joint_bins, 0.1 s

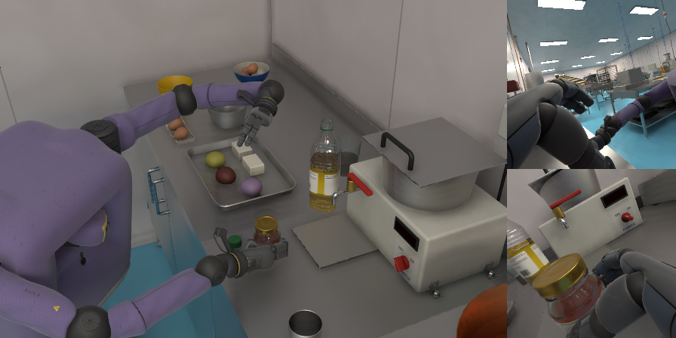R joints 77 -3 -78 64 -124 17 -97, 596 226 45, -18 92 -36, 98 19 1, 61, tips 16 -1 106, 26 75 107, 7 75 107. L joints 99 78 -75 80 164 -85 -47, 467 381 233, -22 -71 -67, -47 68 -56, 83, tips 17 12 104, 26 -92 107, 7 -92 107. Torso joints 237. Camera 1016 -771 978, -35 76 -55, 92 39 -4

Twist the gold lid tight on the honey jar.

128 128 127 127 129 127 128 141 128 128 128 128 128 128 128 128 128 101 130 156 121 128 129 137 255 128 128 128 128 128 128 128 128 128 128
